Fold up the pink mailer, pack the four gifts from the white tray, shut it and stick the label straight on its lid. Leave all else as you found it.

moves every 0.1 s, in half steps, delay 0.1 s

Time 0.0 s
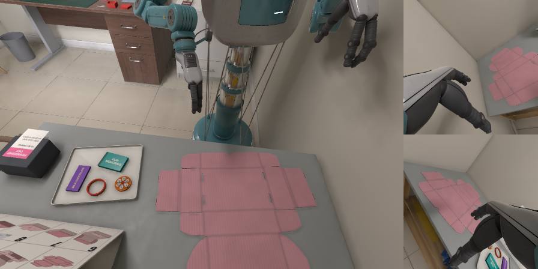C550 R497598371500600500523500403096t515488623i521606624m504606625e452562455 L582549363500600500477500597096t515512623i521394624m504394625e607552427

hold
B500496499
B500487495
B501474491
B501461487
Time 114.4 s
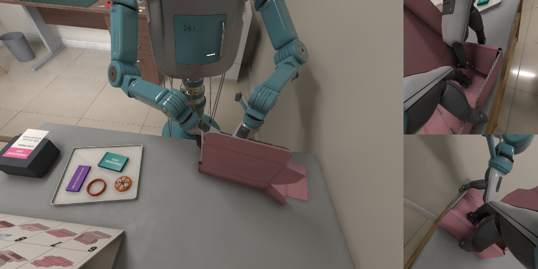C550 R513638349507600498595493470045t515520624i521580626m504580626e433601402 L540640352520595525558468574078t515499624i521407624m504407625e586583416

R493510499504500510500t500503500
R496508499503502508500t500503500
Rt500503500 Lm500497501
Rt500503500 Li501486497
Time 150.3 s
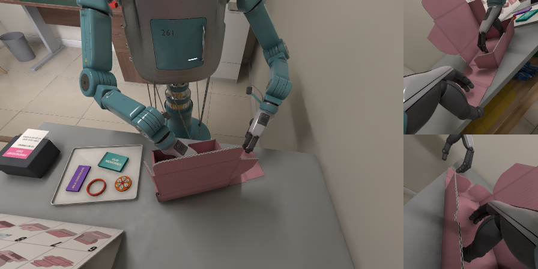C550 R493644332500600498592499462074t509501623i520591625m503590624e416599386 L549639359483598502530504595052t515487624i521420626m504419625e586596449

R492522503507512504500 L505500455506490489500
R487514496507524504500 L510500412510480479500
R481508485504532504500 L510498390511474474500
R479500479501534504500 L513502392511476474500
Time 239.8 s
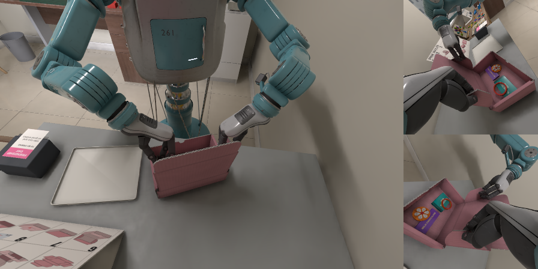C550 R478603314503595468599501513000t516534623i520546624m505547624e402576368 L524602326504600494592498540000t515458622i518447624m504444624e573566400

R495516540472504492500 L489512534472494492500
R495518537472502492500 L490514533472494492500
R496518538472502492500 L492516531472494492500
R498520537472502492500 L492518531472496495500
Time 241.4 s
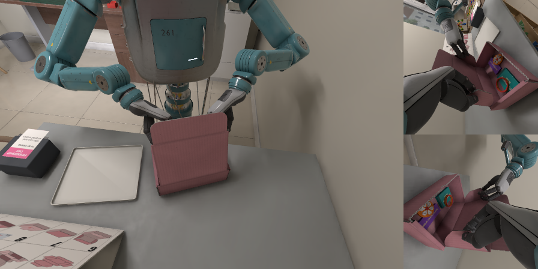C550 R476610330513569429599492510000t516534623i521546624m505547624e383591391 L521608340519584449589507545000t516459622i523448623m504444624e586580421

R502532527469500492500 L495530526469502492500
R502534524469500492500m500501500 L496532524469502492500
R500536523467502493500 L499534524469500492500
R500536523467502493500m500495496 L499534521467500493500
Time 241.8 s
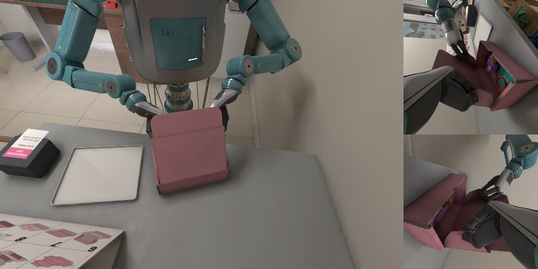C550 R475615335517550415598487512000t516534623i521546624m505546624e381599406 L519613345523569432590512542000t517459622i523447624m504444625e587588432

R502538521467502493500 L500534520466502492500
R503536517469502495500 L499534518470502490500e482536558
R502524510480500497500m500497499 L499524513482500493500e486522537
L499512504493500499500
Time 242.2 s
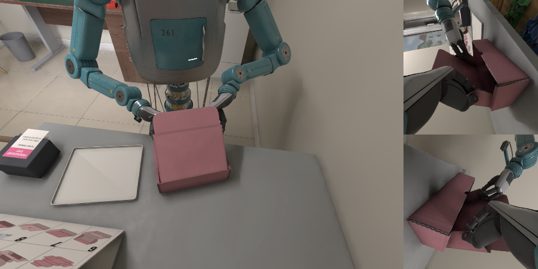C550 R475622339517529406598485514000t516533623i521546624m504545622e386606423 L520619349525551418591516538000t517459622i523447624m504444625e584596444

R500504500497500500500
Li497514492m501504498
R501502499
Lt503484493i499511495m500503499
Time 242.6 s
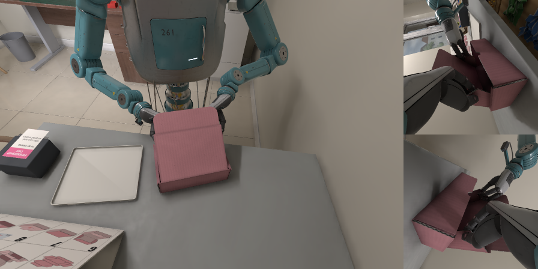C550 R475623340518525405598484514000t516533623i521546624m504545623e387607426 L519620349526548416591516537000t517459622i522447624m504444625e583597446

Lt502494498i502505499m500501500
Lt501501500i503500500m499499500
Lt501501500i501499500m500499500
Lt501501500i501498500m500498500
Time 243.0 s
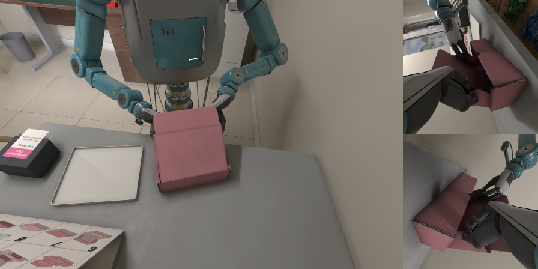C550 R475623340518525405598484514000t516533623i521546624m504545623e387607426 L519620349526548416591516537000t516460622i522447624m504444625e583598446

Lt501501500i501497500m500497500
Lt501506500i501493501m500493500
Lt501514501i500487501m500488500
Lt501522501i499482502m500484501
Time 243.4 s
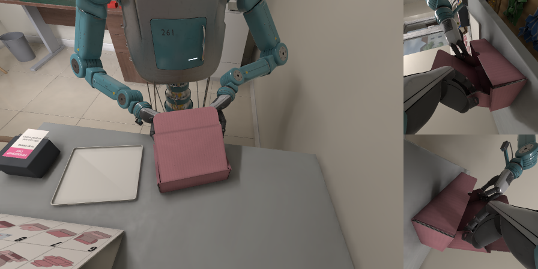C550 R475622340518525405598484514000t516533623i521546624m504545623e387607426 L519620349526548416591516537008t515464623i523443624m504440625e583598446

Lt501528500i499480501m500483501
Lt500523499i499480500m500484500
Lt499517500i499481500m500483500
Rt501523491m501495497 Lt499513501i499482500m500482500
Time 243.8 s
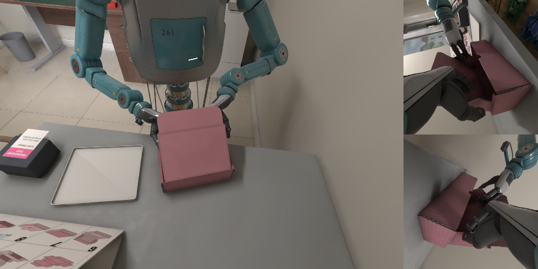C550 R476622340518525405598485514000t514533623i521545624m504547624e387607426 L519620349526548416591516537058t516492624i522420626m504420626e583598446

Lt499513500i499483499m500481499
Lt500511499i500487499m501485500
hold
Lm500496500
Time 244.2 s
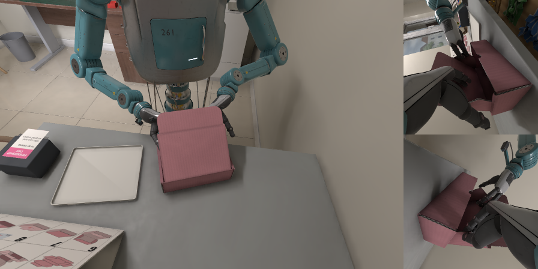C550 R475623340518525405598485514000t514533623i521545624m504547624e387607426 L519620349526548416591516537096t515509624i521397625m504397625e583598446

Li500499500
L500498506
L503486537497504500500
L515476568496508501500
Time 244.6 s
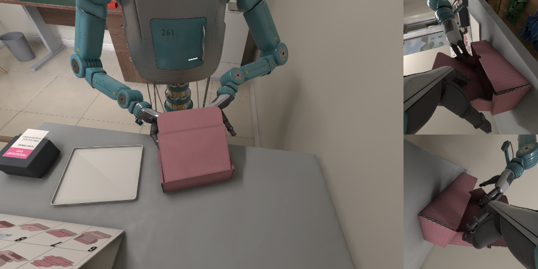C550 R475623340518525405598485514000t514533623i521545624m504547624e387607426 L519619350526548416591516537096t515512623i521394624m504394625e583598447

L549476567501504507500
L580484547510498513500
L588484525516492518500
L578478509520488522500
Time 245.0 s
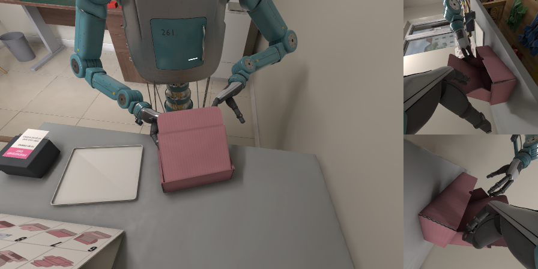C550 R475623340518525405598485514000t514533623i521545624m504547624e387607425 L531615363521552417591521536096t515512623i521394624m504393625e593590459

L548466491520484525500
L521456476517480525500
L504452467517478525500
L498452467516478527500
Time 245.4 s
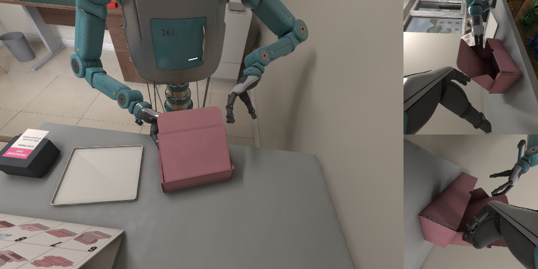C550 R475623340518525405598485514000t514533623i521545624m504547624e387607426 L539608361520566428580531550096t515512623i521394624m504393625e601580460

L494452466516478527500
L488454463516478527500
L470458459516478524500
L447462457516476521500e445536407
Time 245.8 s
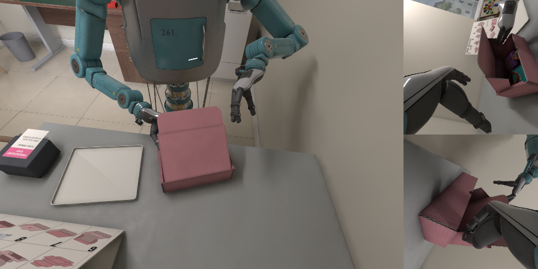C550 R475623340518525405598485514000t514533623i521545624m504547624e387607426 L537599354516578439564539566096t515512623i521394624m504393625e598582450

L425468454516474521500e418540392
Rt503523491 L410470451516474521500
L405472451516474521500
L405474454516472518500
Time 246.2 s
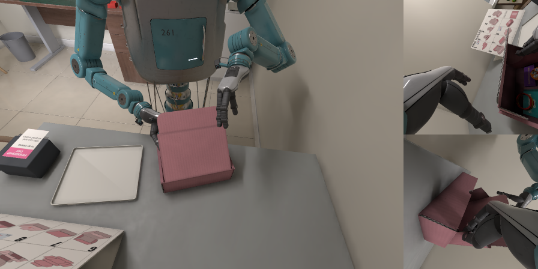C550 R475623340518525405598485514000t514533623i521545624m504547624e387607426 L521592344513587452544538581096t515512623i521394624m504393625e583590428

L406476456516472518500
L409482461513474518500
L422500477510476515500
L439518494507478513500
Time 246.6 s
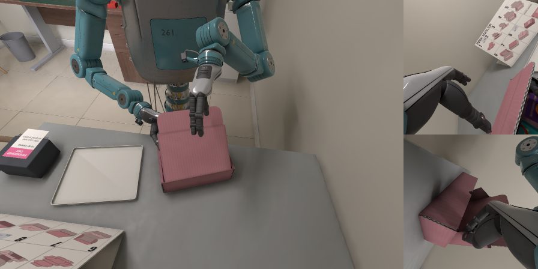C550 R475623340518525405598485514000t514533623i521545624m504547624e387607426 L502588336510593464522533592096t515512623i521394624m504393625e558591410

L462528507504486507500e463510500
L482528516500494503500e489512509
Rm501494497 L493518513499498501500
hold
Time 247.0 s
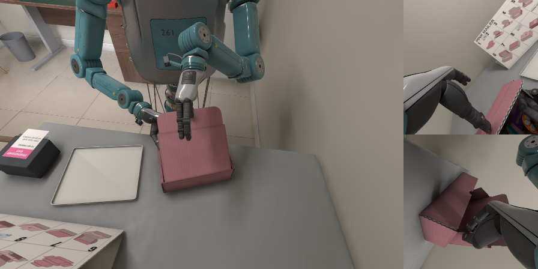C550 R475623340518525405598485514000t515533623i521545624m504547624e387607426 L495593338508594467512532594096t515512623i521394624m504393625e548592408

hold
Lt501501500
Rt502517494i498487493m500496497
Rt501506498i499495498m500498499
Rt500499500i500501500m500501500 Lt502502500
Rt500499500
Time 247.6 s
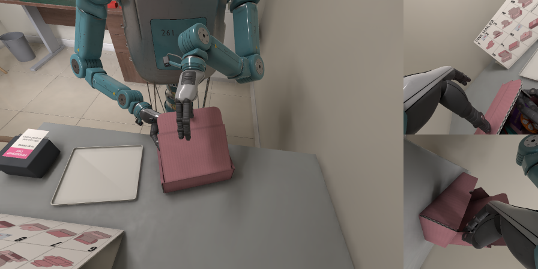C550 R475623339518525405598485514000t515533624i521545624m504547623e387607426 L494594338508594467512532594096t514511623i521394624m504393625e548593409

Rt500499500i500502501m500502500
Rt500499499i500504501m500503500 Lt502502500
Rt500497500i500505500m500508501
Rt500491500i500520501m500511500 Lt502501500
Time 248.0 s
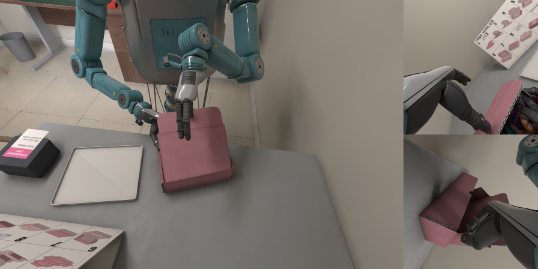C550 R475623339518525405598485514003t515529624i520545624m505549624e387607426 L494594338508594467512532594096t515512623i521394624m504393625e548593409

Rt500484500i500524501m500515501
Rt500478500i500525502m500517501 Lt502500500
Rt500482500i501523500m500519501
Rt500484500i501520500m500520501
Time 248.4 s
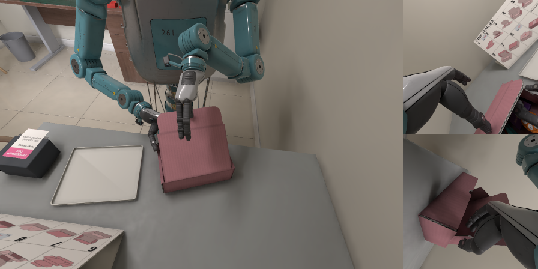C550 R476623339518525405598485514038t515514624i520568625m504565625e387607425 L494594338508594467512532594096t515513623i521394624m504393625e548593409

Ri500516500m500517501
Rt500496500i500509500m500513500
Rt500501501m500508500
Rt500503501
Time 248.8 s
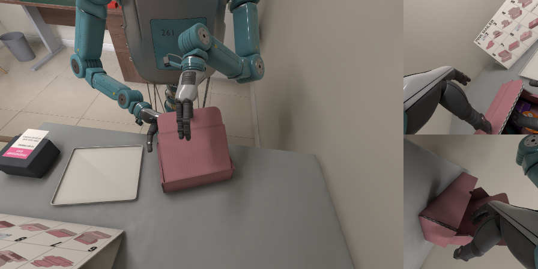C550 R476623339518525405598485514074t515499624i521590626m504587626e387607425 L494594338508594467512532594096t516512623i521394624m504393625e548593409

R497496503503500500500t500504500
R480478517514496500500
R461460532528490500500 Lt501500500
R432460518533492501500
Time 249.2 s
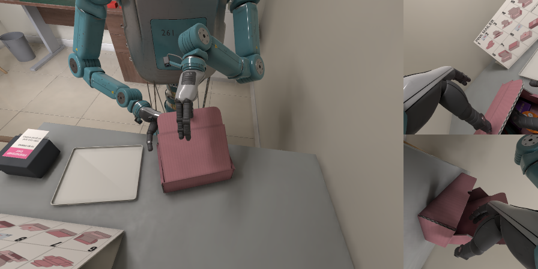C550 R474621341519529406598484515073t515503625i521591625m504591626e383606424 L494594338508594467512532594096t516512623i521394624m504393625e548593409

R412472492531496503500 Lt500501499
R406480473533498504500 Lt500501499
R416484460533500507500
R447488445533500507500e467404425 Lt501500500
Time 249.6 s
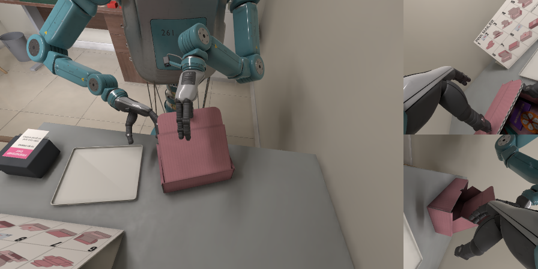C550 R458615341522550416597483515072t515503624i521591625m504591626e362585413 L494594338508594467512532594096t515512623i521394624m504393625e548593409

R480490435534502508500e501438419 Lt502499500
R502492429537502508500e523464416 Lt502498501
R513492429538500510500e539484420 Lt502497501
R520490430538500510500e553498423 L500496503491500497500t501497501
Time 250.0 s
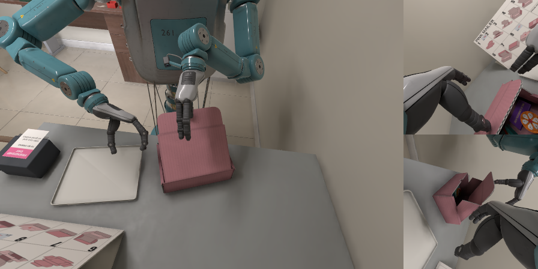C550 R451614329517570431599486510073t515503624i521591625m504591626e360570397 L494594338508594467512532594096t516511623i521394624m504393625e548593409

R526490433538500510500e563504424 L500494506483500495500t501497500
R536492440535500512500 L499494507480500495500t500498500
R550494446533498515500 L497494509479500496500
R562494451533500518500 L497492509479500496500
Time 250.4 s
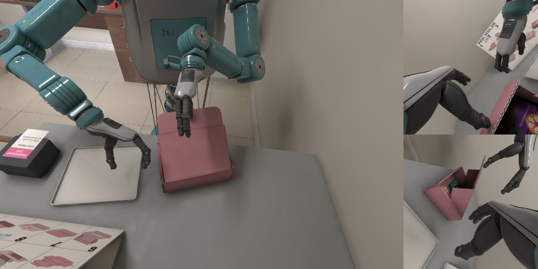C550 R456614316510587452599492507073t515503624i521591625m504591626e373570381 L494593339511590458513540591096t517507623i521394624m504393625e549594410

R566496455533500521500 L499494510479500496500
R572498458530500524500 L497494509479500496500t499501500
R577502464529500522500 L499494507480500495500
R589512484523500520500 L499496504
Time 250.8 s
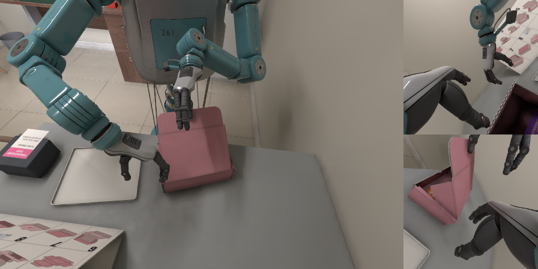C550 R469613307497597474600505507073t515503624i521591625m504591626e398568365 L494591340514582445515553583096t516506624i521394624m504393625e551596413

R596524505517500517500 L500500503496500499500
R596532519511500514500
R591536525507500510500
R572542523503500506500
